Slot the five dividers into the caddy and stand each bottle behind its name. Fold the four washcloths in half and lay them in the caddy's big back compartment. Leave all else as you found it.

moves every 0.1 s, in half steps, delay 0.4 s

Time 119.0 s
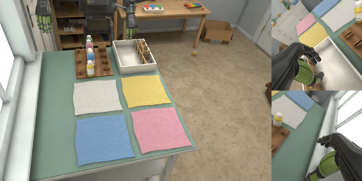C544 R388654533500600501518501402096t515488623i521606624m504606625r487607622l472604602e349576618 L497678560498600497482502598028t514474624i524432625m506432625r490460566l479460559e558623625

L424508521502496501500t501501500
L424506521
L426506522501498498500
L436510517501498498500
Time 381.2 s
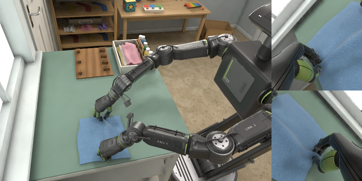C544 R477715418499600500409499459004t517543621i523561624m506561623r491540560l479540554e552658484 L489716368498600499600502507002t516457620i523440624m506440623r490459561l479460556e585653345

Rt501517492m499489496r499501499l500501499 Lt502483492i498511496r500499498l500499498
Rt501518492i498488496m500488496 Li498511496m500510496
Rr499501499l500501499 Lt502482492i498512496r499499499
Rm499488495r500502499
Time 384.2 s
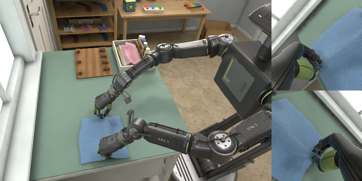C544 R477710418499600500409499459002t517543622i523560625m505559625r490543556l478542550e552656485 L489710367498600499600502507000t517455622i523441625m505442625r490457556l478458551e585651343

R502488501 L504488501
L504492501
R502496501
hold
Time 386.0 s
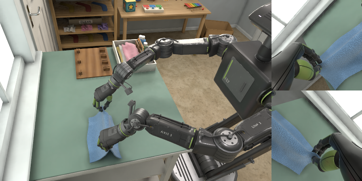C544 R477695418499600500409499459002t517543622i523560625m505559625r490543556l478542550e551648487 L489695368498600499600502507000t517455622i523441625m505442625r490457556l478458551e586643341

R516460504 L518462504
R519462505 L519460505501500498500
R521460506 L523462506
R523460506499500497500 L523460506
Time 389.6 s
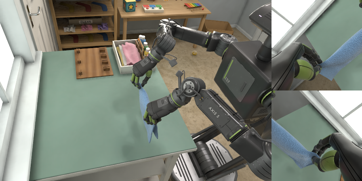C544 R521664429502600500409502460002t517543622i523560625m505559625r490543556l478542550e555635512 L533664379502600500600498507000t517456622i523441625m505442625r490457556l478458551e604626320

hold
hold
hold
hold
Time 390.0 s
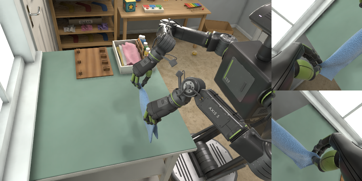C544 R521664429502600500409502460002t517543622i523560625m505559625r490543556l478542550e555635512 L533664379502600500600498507000t517456622i523441625m505442625r490457556l478458551e604626320

hold
B500498500
B499492500
B498485500
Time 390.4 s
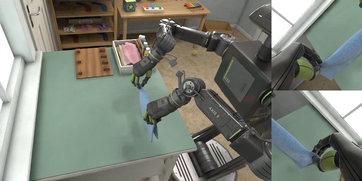C544 R521664429502600500409502460002t517543622i523560625m505559625r490543556l478542550e555635512 L533664379502600500600498507000t517456622i523441625m505442625r490457556l478458551e604626320

B498478500
B498472500
B497466500
B496460500
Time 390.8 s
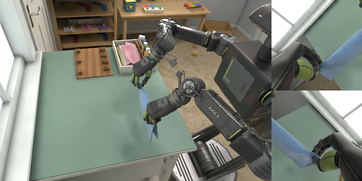C544 R521664430502600501409502460002t517543622i523560625m505559625r490543556l478542550e554635515 L533665380502600501600498507000t517456622i523441625m505442625r490457556l478458551e604626323

R502498501 B496455500
B495450500
B495446500
B495442500
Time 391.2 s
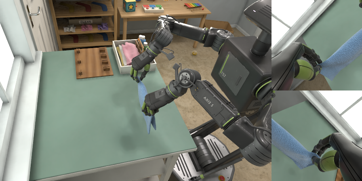C544 R519664441502600501409502460002t517543622i523560625m505559625r490543556l478542550e553635525 L532664392502600500600498507000t517456622i523441625m505442625r490457556l478458551e602626333

B494439500
B494436501
B494434501
B494432500
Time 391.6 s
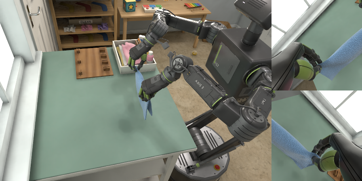C544 R516664465502600501409502460002t517543622i523560625m505559625r490543556l478542550e549635553 L528664416502600500600498507000t517456622i523441625m505442625r490457556l478458551e598626360

B493431500
B493431500
B494432500
B494433500
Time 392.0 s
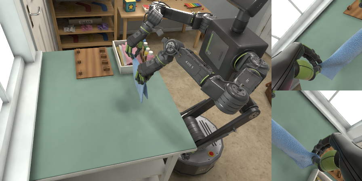C544 R512664489502600501409502459002t517543622i523560625m505559625r490543556l478542550e546635573 L525664440502600500600498507000t517456622i523441625m505442625r490457556l478458551e595626381

B494435500
B494438500
B494440500
B495443500
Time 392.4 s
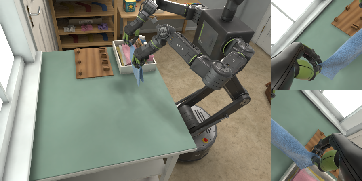C544 R508664519502600500409502459002t517543622i523560625m505559625r490543556l478542550e541635603 L520664470502600500600498507000t517456622i523441625m505442625r490457556l478458551e591626411

B495448500
B496453500
B496458501
B497463501
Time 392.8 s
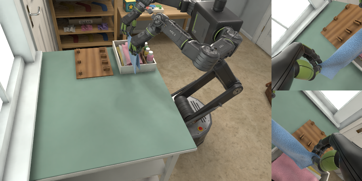C544 R504664547502600500409502459002t517543622i523560625m505559625r490543556l478542550e537635630 L516664497502600500600498507000t517456622i523441625m505442625r490457556l478458551e587626438

B497469500
B498475500
B498481500
B499488500
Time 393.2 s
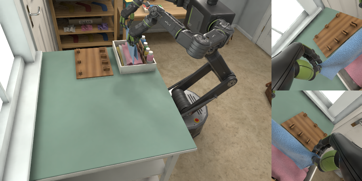C544 R500664568502600500409502459002t517543622i523560625m505559625r490543556l478542550e534635651 L513664518502600500600498507000t517456622i523441625m505442625r490457556l478458551e584626459

hold
hold
hold
hold
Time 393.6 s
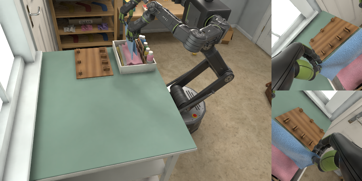C544 R499664580502600500409502459002t517543622i523560625m505559625r490543556l478542550e532635663 L511664530502600500600498507000t517456622i523441625m505442625r490457556l478458551e582626471

hold
hold
hold
hold
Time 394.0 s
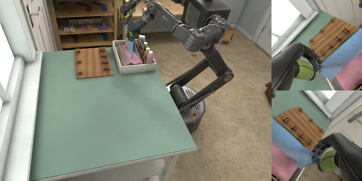C544 R499664579502600501409502459002t517543622i523560625m505559625r490543556l478542550e532635663 L511664530502600500600498507000t517456622i523441625m505442625r490457556l478458551e582626471

hold
hold
hold
hold
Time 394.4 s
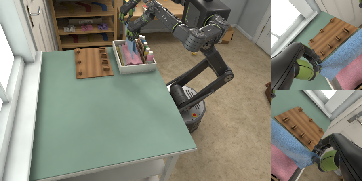C544 R499664580502600500409502459002t517543622i523560625m505559625r490543556l478542550e532635663 L511664530502600500600498507000t517456622i523441625m505442625r490457556l478458551e582626471

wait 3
R506500500501500498500 L508500501501500498500
R511502500501500496500 L515502501501500496500
R516504502502500494500 L520506503503500492500
R520508503502500490500 L524506505502500490500
R522508504502500490500 L525506503502500490500
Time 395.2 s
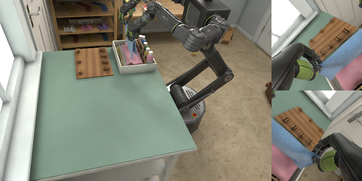C544 R499664580502600501409502459002t517543622i523560625m505559625r490543556l478542550e532635663 L511664530502600500600498507000t517456622i523441625m505442625r490457556l478458551e582626471

R520508503503500491500 L525508503502500490500
R523508502503500491500 L526508503502500490500
R521510501502500490500 L526508505503500491500t502480490
R519508501502500490500 L522508504503500491500
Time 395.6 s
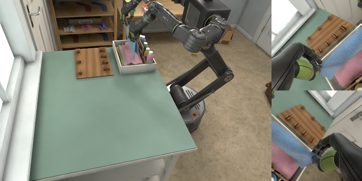C544 R502666580507600502409507459002t517543622i523560625m505559625r490543556l478542550e532635663 L515666530507600501600493507000t517456622i523441625m505442625r490457556l478458551e582626471

R516508502503500492500 L520510503501500492500
R512510502502500494500 L514510503
R509510503 L511510504501500496500
R508510503501500498500 L509510503501500496500
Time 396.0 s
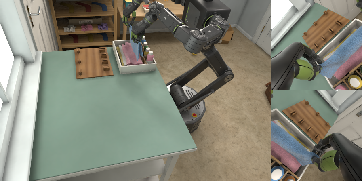C544 R506668580514599503410514459002t517543622i523560625m505559625r490543556l478542550e532636663 L520668531514599503599486507000t517456622i523441625m505443625r490457556l478458551e583627470

R508510503501500498500 L510510502
R506512502501500498500 L506512500501500498500
R502512501501500498500 L502512501
R498512499 L498512499
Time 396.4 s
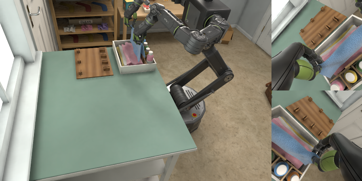C544 R509670581518598505410519460002t517543622i523560625m505559625r490543556l478542550e532637663 L524670532518598504598482506000t517456622i523441625m505443625r490457556l478458551e584628469

R496512499 L496512499
R494512498 L494512498
R494512498 L494512500
R492514499 L492512499
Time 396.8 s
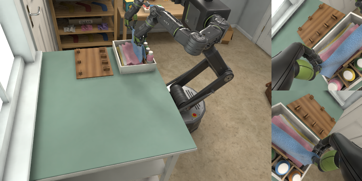C544 R510673581520598505411520460002t517542622i523560625m505559625r490543556l478542550e532638663 L525673532520598505598480506000t517456622i523441625m505443624r490457556l478458551e584629469

R492514499 L490514498
R491514497 L489516496
R491516497 L487516495
R488518498 L486516497
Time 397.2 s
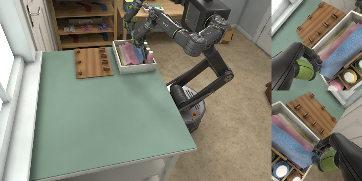C544 R508676580520598505411520460002t517543622i523560625m505559625r490543556l478542550e532640663 L523676532520598505598480506000t517456622i523441625m505443624r490457556l478458551e583631469

R488518498 L486518497e494504504
R488516498 L486518497
R488516498 L484516496
R488518498 L484518496
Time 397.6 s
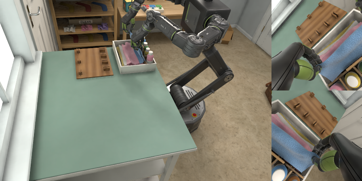C544 R506680580520598505411520460002t517543622i523560625m505559625r490543556l478542550e532642662 L520680531520598505598480506000t517456622i523441625m505443624r490457556l478458551e582633470

R486516497 L484516496
R486516497 L484516496
R486518497 L483516494
R486518497 L483516494
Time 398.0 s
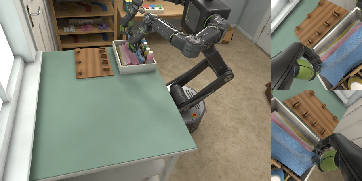C544 R502685579520598505411521460002t517543622i523560625m505559625r490543556l478542550e531645661 L516685530520598505598480506000t517456622i523441625m505443624r490457556l478458551e581635471

R486516497 L484516496
R488514498 L484516496
R488514498 L484514496
R488514498 L484514496
